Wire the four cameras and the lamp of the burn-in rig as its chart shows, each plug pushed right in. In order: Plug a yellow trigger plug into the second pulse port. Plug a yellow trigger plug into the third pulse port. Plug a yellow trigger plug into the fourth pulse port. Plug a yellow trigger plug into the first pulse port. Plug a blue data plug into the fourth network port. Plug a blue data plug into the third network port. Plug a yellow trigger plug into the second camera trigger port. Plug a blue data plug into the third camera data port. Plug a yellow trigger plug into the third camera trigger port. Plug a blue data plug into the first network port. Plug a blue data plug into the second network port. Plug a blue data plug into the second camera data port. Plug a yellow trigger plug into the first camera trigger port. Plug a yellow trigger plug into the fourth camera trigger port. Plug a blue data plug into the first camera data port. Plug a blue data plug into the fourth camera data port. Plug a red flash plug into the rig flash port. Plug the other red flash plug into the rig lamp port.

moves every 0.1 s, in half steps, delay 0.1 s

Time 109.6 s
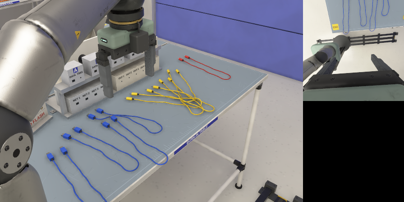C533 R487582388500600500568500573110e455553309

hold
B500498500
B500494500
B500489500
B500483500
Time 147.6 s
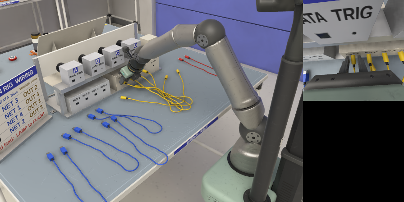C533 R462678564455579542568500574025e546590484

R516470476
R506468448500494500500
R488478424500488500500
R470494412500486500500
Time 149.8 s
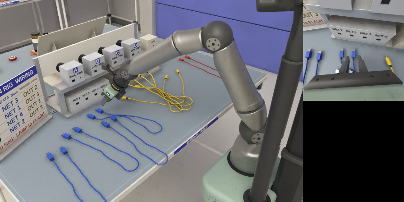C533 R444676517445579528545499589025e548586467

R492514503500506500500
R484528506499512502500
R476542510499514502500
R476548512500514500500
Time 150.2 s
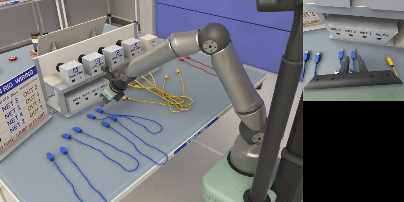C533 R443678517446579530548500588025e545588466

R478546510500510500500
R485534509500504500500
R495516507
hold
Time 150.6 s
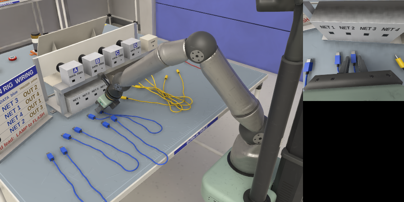C533 R438689520449579534555500583025e536594464

R501500498
hold
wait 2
R500500500500500500475
hold
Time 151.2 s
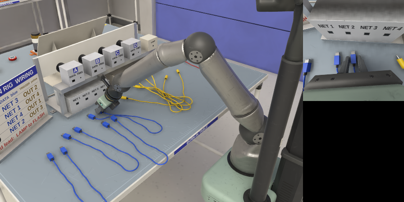C533 R438690520449579534555500583025e535594465

hold
hold
R503490497
R511474494
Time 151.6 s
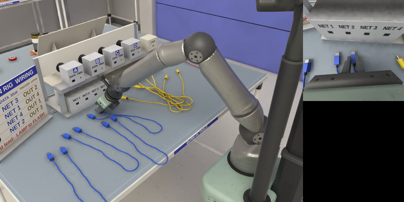C533 R438689520449579534555500583015e535594465

R523458501500502500500
R537450520500508500500
R543458548500514500500
R540478575500520500500
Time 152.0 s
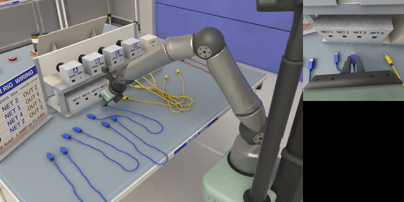C533 R443681521449579535557500582015e542590463

R526492582500520500500e492506514
R508496564500512500500e483512515
R495496537500506500500
R496500516
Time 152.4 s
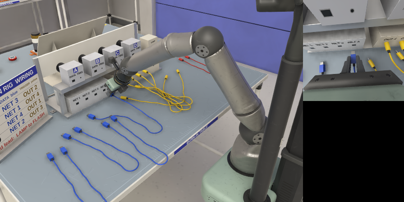C533 R449678537454579541567501574015e542590466

hold
hold
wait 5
R493500506
R486500512
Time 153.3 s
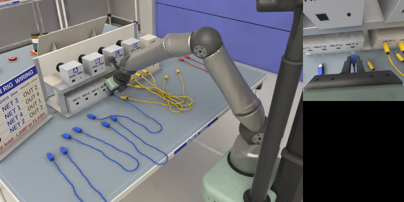C533 R448678539455579541568500574015e540591467

R486502514
R486500512
R486500512
R486500514
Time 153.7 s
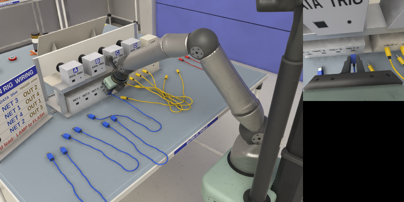C533 R445678541455579541568500573015e538593469

R482502516
R483502515
R483502515
hold
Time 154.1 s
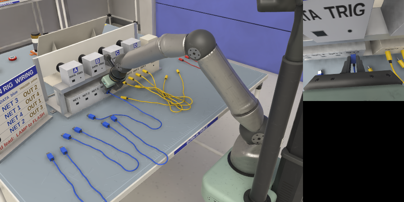C533 R444678543455579541568500573015e536594471

R491502505
R495502502
R497502503
hold
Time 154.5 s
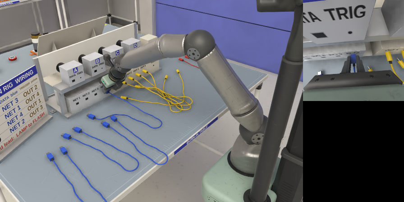C533 R443678543455579541568500573015e536594470

hold
R497502503500500500510
hold
hold
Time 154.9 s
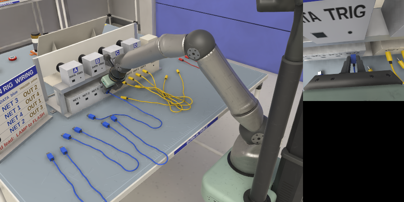C533 R443678543455579541568500573025e536594470

hold
R504490495
R512478488
R523470471
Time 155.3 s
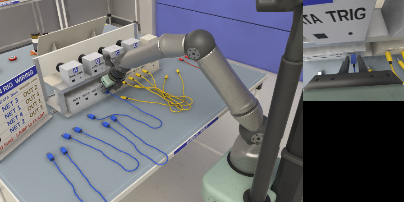C533 R443677543455579541568500573025e536594470

R532470448500502500500
R534478428500506500500
R533498416500508500500
R529512410500508500500
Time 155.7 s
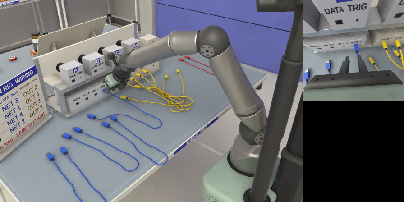C533 R450671530456579543570501572025e544588462

R529514410501508498500
R529514410501508498500
R528514412500508500500
R523512423500506500500
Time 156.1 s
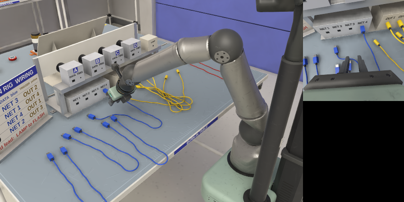C533 R457674510458579545574500567025e551586448

R518510442501504498500
R511506468501504498500
R505502487
R501502498
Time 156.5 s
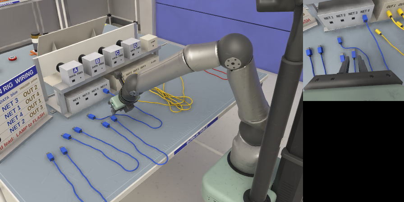C533 R460676500460579547576500565025e555586438

hold
hold
R493514506500498500500
R488532514
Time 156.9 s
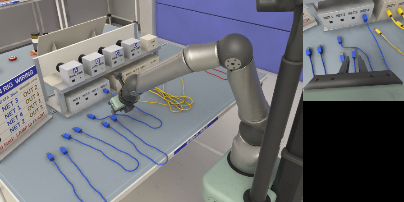C533 R460677500460579547576500565025e555586438

R483546521
R483548521500498500500
R485542515
R491532511
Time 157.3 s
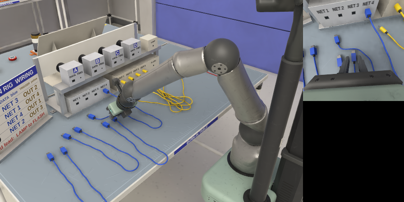C533 R456686504460579547575500566025e547590439

R496518505
R499506502
hold
hold
R500500500498500499475
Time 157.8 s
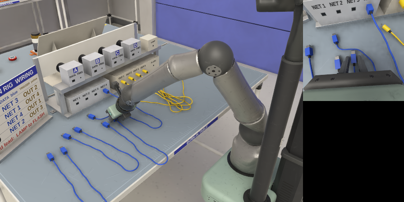C533 R455690505460579546575500566025e543592440

hold
R499500502500500500500
R500500500
R503498497
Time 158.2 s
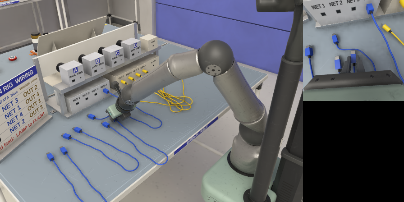C533 R455690505460579546575500566015e543591441

R512494486
R522484474
R528466470
R524454478500498500500
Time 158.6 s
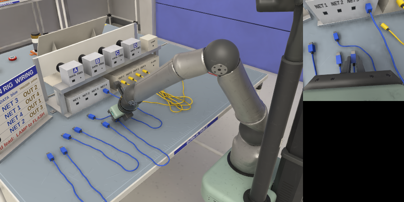C533 R459687501460579546575500566015e547590438

R494464519500496500500
R459482563500494500500
R441490584500492500500
R444488583499490502500
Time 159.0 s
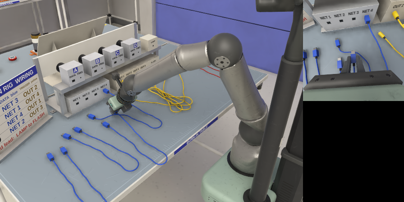C533 R455680508458579544573500569015e549587443

R445490581499490502500
R446492577500492500500
R453494561
R466496540501498503500
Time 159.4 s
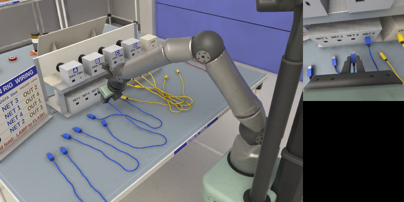C533 R444679524456579542569500573015e540591458

R483498519501498503500
hold
hold
hold
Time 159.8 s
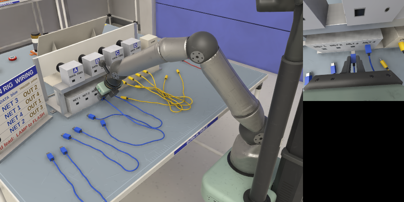C533 R440678529454579541568500574015e537593463

hold
R492502508498500499500
R486502514
R486502514499500497500
R487500510
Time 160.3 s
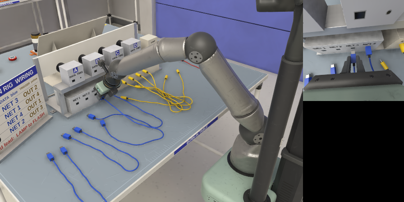C533 R438678531455579541568501574015e536594464

R486500512
R486500514
R480502516
R483502515
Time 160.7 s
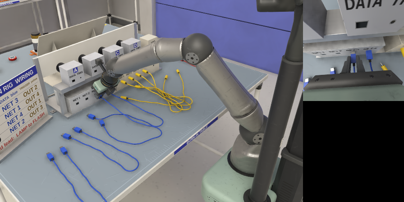C533 R436678533455580540568500574015e533596466

R483502515
hold
R491502505
R495502502
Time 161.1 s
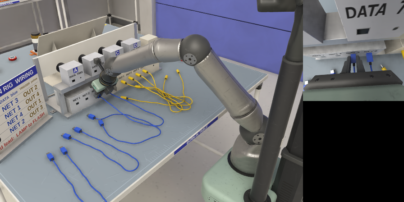C533 R435678534457581540568500573015e532597467

hold
hold
R495502502501500503510
hold
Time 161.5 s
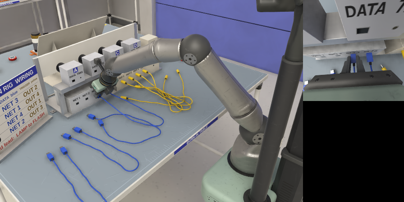C533 R435678534456580541568500573015e532597467

hold
hold
R503496499
R510482491
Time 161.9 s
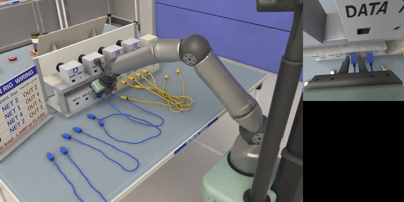C533 R434678534455579541568501573025e532597467

R524466484500498500500
R550466495500486500500
R574478514500476500500
R585492529500468500500e583460550
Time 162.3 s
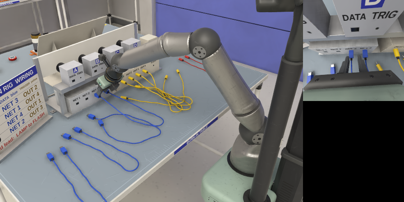C533 R442672533452579538563500578025e539592467

R584504533500464500500e575470553
R582514536500464500500e567480552
R579518535500466500500e555486545
R566518530500470500500e541492537
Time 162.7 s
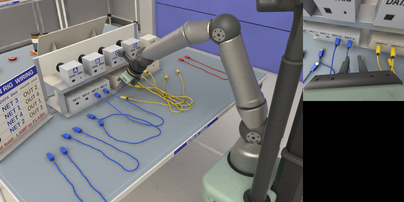C533 R461674540444579525540500591025e556584478

R547516522500478500500
R525510513500488500500
hold
hold
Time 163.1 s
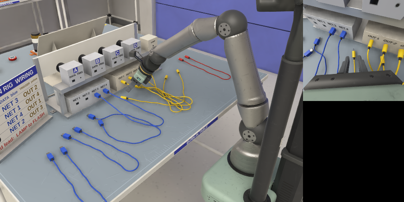C533 R469676544441579517528500596025e563583484

R490516502
R482532506
R477544508
R475548507
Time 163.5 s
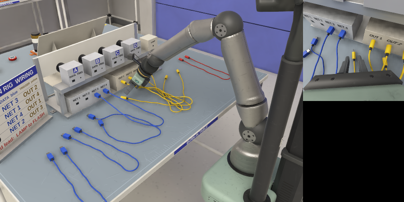C533 R467681545441579517528500596025e561585486

R477542508
R485532505
R495516502
hold
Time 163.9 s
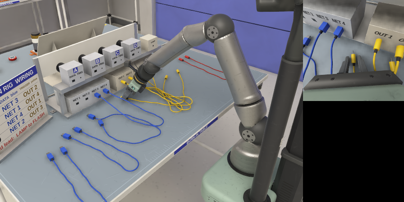C533 R463689546441579517528500596025e556589492

hold
R500500500500500500475
hold
hold
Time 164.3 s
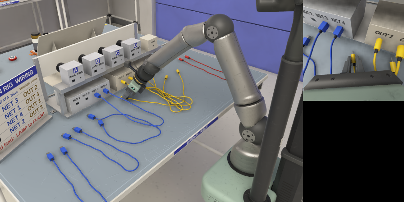C533 R463689546441579517528500596013e555589493

hold
R500498500
R507486499
R513466495
R518442488500506500500
R513426484500514500500
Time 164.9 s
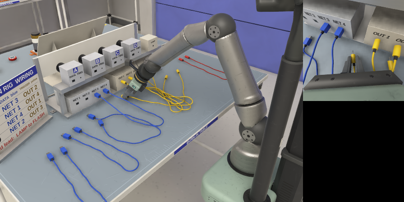C533 R464687546441579517528500596012e557587490

R491422481500522500500
R468426482501528498500
R458428480501532498500
R456426480500534500500
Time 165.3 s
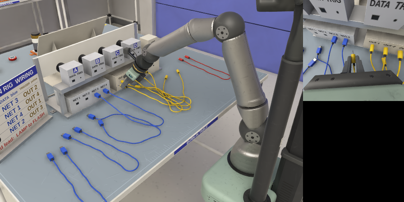C533 R463670542444579526542500591012e559583477

R456428482500534500500
R457434484502530501500
R463452495501522503500
R470472505499514502500
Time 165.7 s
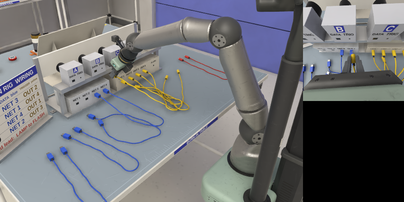C533 R453654538453579539563500578012e554584466

R482490506
R493496501500502500500
hold
hold
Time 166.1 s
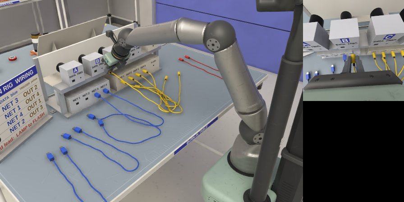C533 R449650539455579541568500574012e550586465

hold
hold
hold
R495500507501500503500
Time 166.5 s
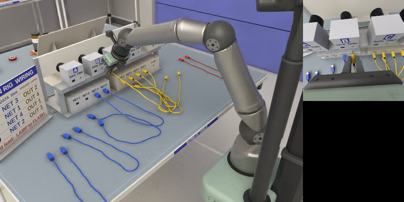C533 R449650539455579542568500574012e550586465

R488500514503500503500
R485500515
R486500512
R486500514
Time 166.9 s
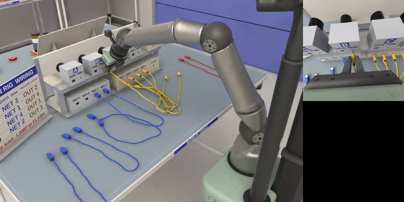C533 R447650541454578543568500574012e548587466

R483500515
R480502516
R482502516
R480502516
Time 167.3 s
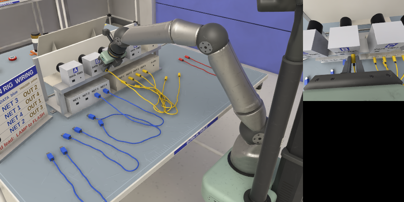C533 R444650543454578542568500573012e545588468

hold
R491502507
R496502505
R497502503
